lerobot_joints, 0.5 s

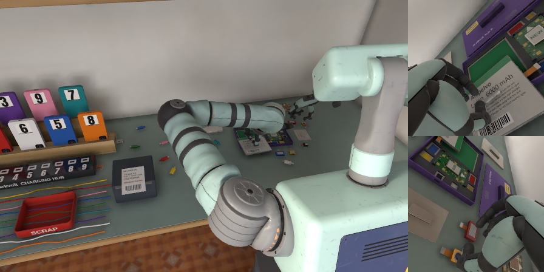R joints 94 67 -81 80 139 -60 -31, 630 -212 24, -1 0 -100, 38 92 -1, 16, tips 14 19 91, 14 59 92, 5 37 62. L joints 106 43 -84 113 88 -105 139, 534 27 30, 0 0 -100, -99 -15 0, 4, tips 14 -27 90, 15 -52 92, 5 -36 62. Torso joints 126. Base. Camera -170 377 683, 75 -19 -63, -23 -97 1
{"right_j1.pos": 94.4, "right_j2.pos": 67.5, "right_j3.pos": -81.5, "right_j4.pos": 79.7, "right_j5.pos": 139.3, "right_j6.pos": -59.8, "right_j7.pos": -30.9, "right_grip.pos": 20, "right_thumb_x.pos": 14.2, "right_thumb_y.pos": 19.0, "right_thumb_z.pos": 91.0, "right_index_x.pos": 13.9, "right_index_y.pos": 59.2, "right_index_z.pos": 91.8, "right_middle_x.pos": 5.3, "right_middle_y.pos": 36.8, "right_middle_z.pos": 62.2, "left_j1.pos": 105.5, "left_j2.pos": 42.6, "left_j3.pos": -84.3, "left_j4.pos": 112.6, "left_j5.pos": 87.7, "left_j6.pos": -105.4, "left_j7.pos": 138.6, "left_grip.pos": 5, "left_thumb_x.pos": 14.4, "left_thumb_y.pos": -27.5, "left_thumb_z.pos": 90.2, "left_index_x.pos": 14.8, "left_index_y.pos": -51.9, "left_index_z.pos": 91.7, "left_middle_x.pos": 5.3, "left_middle_y.pos": -36.1, "left_middle_z.pos": 62.3, "t1.pos": 126.0, "forward.pos": 0.0, "left.pos": 0.0, "turn_left.pos": 0.0}

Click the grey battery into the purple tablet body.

{"right_j1.pos": 90.7, "right_j2.pos": 62.7, "right_j3.pos": -75.7, "right_j4.pos": 66.0, "right_j5.pos": 150.7, "right_j6.pos": -77.0, "right_j7.pos": -47.8, "right_grip.pos": 20, "right_thumb_x.pos": 14.3, "right_thumb_y.pos": 19.2, "right_thumb_z.pos": 91.0, "right_index_x.pos": 13.8, "right_index_y.pos": 59.4, "right_index_z.pos": 91.8, "right_middle_x.pos": 5.4, "right_middle_y.pos": 36.9, "right_middle_z.pos": 62.0, "left_j1.pos": 105.6, "left_j2.pos": 42.6, "left_j3.pos": -84.3, "left_j4.pos": 112.6, "left_j5.pos": 87.7, "left_j6.pos": -105.4, "left_j7.pos": 138.6, "left_grip.pos": 5, "left_thumb_x.pos": 14.5, "left_thumb_y.pos": -27.6, "left_thumb_z.pos": 90.2, "left_index_x.pos": 15.0, "left_index_y.pos": -51.5, "left_index_z.pos": 91.6, "left_middle_x.pos": 5.3, "left_middle_y.pos": -36.2, "left_middle_z.pos": 61.9, "t1.pos": 125.9, "forward.pos": 0.0, "left.pos": 0.2, "turn_left.pos": 0.0}
